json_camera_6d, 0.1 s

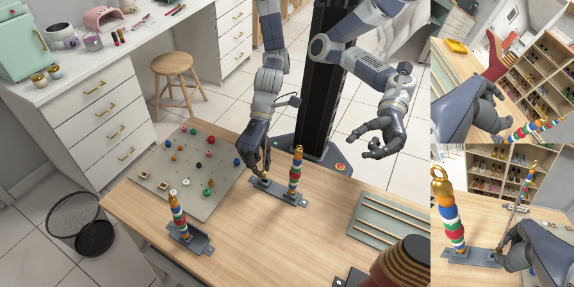R 129 72 745, 32 85 42, -76 49 -43, 3, tips 16 34 124, 16 61 125, 6 44 66, -10 42 59, -21 40 53. L 331 7 624, -91 41 -4, -32 -65 68, 21, tips 16 -21 125, 15 -72 125, 7 -44 74, -10 -40 66, -22 -39 60. Base. Camera 652, -9 -70 -71
{"right": {"position": [0.129, 0.072, 0.745], "rotation": [0.569, 0.179, -0.803, -0.757, 0.495, -0.426], "gripper": 0.003, "thumb": [0.016, 0.034, 0.124], "index": [0.016, 0.061, 0.125], "middle": [0.006, 0.044, 0.066], "ring": [-0.010, 0.042, 0.059], "little": [-0.021, 0.040, 0.053]}, "left": {"position": [0.331, 0.007, 0.624], "rotation": [-0.258, -0.635, -0.728, -0.324, -0.654, 0.684], "gripper": 0.021, "thumb": [0.016, -0.021, 0.125], "index": [0.015, -0.072, 0.125], "middle": [0.007, -0.044, 0.074], "ring": [-0.010, -0.040, 0.066], "little": [-0.022, -0.039, 0.060]}, "base": [0.000, 0.000, 0.000]}

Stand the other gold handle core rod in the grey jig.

{"right": {"position": [0.130, 0.078, 0.748], "rotation": [0.570, 0.176, -0.803, -0.758, 0.491, -0.430], "gripper": 0.000, "thumb": [0.016, 0.039, 0.123], "index": [0.017, 0.056, 0.124], "middle": [0.006, 0.045, 0.066], "ring": [-0.010, 0.042, 0.059], "little": [-0.021, 0.040, 0.053]}, "left": {"position": [0.331, 0.007, 0.624], "rotation": [-0.259, -0.634, -0.728, -0.323, -0.654, 0.684], "gripper": 0.021, "thumb": [0.016, -0.021, 0.125], "index": [0.015, -0.071, 0.125], "middle": [0.007, -0.044, 0.073], "ring": [-0.010, -0.040, 0.066], "little": [-0.021, -0.039, 0.060]}, "base": [0.000, 0.000, 0.000]}
